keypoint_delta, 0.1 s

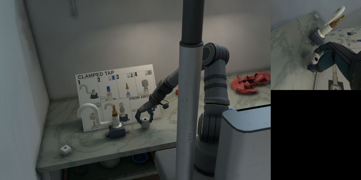R 11 700 1000, -1 100 2, -100 -1 -3, 38, tips 13 12 104, 20 62 105, 5 63 105. Base. Camera 742, -3 46 89, 100 6 0

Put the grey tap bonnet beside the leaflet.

R500513500486501499516501501t499517497i499493499m501492498 B500500500
